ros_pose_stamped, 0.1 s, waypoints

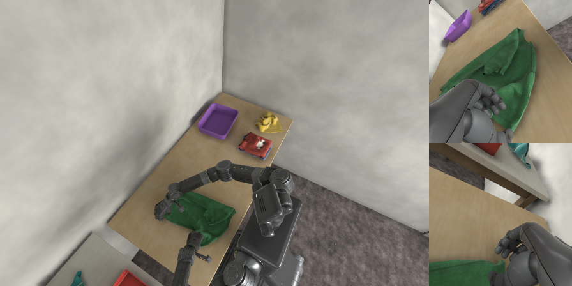R 531 100 40, 0 0 -100, 42 91 0, 28, tips 15 25 124, 21 69 125, 4 69 125, -13 69 122, -27 71 109. L 272 134 43, 0 0 -100, -26 97 0, 32, tips 15 -23 124, 21 -70 126, 4 -70 125, -13 -71 122, -27 -73 110. Base. Camera 49 350 1383, 30 -52 -80, -87 -50 0
right_pose: {position: {x: 0.5311, y: 0.0999, z: 0.0397}, orientation: {x: -0.217, y: -0.976, z: -0.001, w: 0.000}}
right_gripper: {position: 0.0284}
right_thumb: {thumb_x: 0.0150, thumb_y: 0.0251, thumb_z: 0.1245}
right_index: {index_x: 0.0207, index_y: 0.0685, index_z: 0.1255}
right_middle: {middle_x: 0.0042, middle_y: 0.0686, middle_z: 0.1252}
right_ring: {ring_x: -0.0129, ring_y: 0.0688, ring_z: 0.1219}
right_little: {little_x: -0.0273, little_y: 0.0714, little_z: 0.1089}
left_pose: {position: {x: 0.2723, y: 0.1340, z: 0.0428}, orientation: {x: -0.130, y: 0.991, z: -0.001, w: 0.000}}
left_gripper: {position: 0.0318}
left_thumb: {thumb_x: 0.0147, thumb_y: -0.0233, thumb_z: 0.1243}
left_index: {index_x: 0.0210, index_y: -0.0701, index_z: 0.1256}
left_middle: {middle_x: 0.0040, middle_y: -0.0700, middle_z: 0.1252}
left_ring: {ring_x: -0.0129, ring_y: -0.0710, ring_z: 0.1218}
left_little: {little_x: -0.0273, little_y: -0.0731, little_z: 0.1097}
base: {forward: 0.0000, left: 0.0000, turn_left: 0.000}

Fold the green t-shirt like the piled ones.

right_pose: {position: {x: 0.5323, y: 0.0982, z: 0.0292}, orientation: {x: -0.212, y: -0.977, z: 0.000, w: 0.000}}
right_thumb: {thumb_x: 0.0149, thumb_y: 0.0241, thumb_z: 0.1245}
right_index: {index_x: 0.0208, index_y: 0.0694, index_z: 0.1255}
right_middle: {middle_x: 0.0042, middle_y: 0.0690, middle_z: 0.1252}
right_little: {little_x: -0.0273, little_y: 0.0712, little_z: 0.1089}
left_pose: {position: {x: 0.2753, y: 0.1332, z: 0.0309}, orientation: {x: -0.131, y: 0.991, z: -0.001, w: 0.000}}
left_gripper: {position: 0.0317}
left_thumb: {thumb_x: 0.0149, thumb_y: -0.0236, thumb_z: 0.1243}
left_index: {index_x: 0.0210, index_y: -0.0702, index_z: 0.1256}
left_middle: {middle_x: 0.0040, middle_y: -0.0701, middle_z: 0.1251}
left_ring: {ring_x: -0.0129, ring_y: -0.0701, ring_z: 0.1217}
left_little: {little_x: -0.0273, little_y: -0.0733, little_z: 0.1097}
base: {forward: 0.0001, left: -0.0001, turn_left: 0.000}
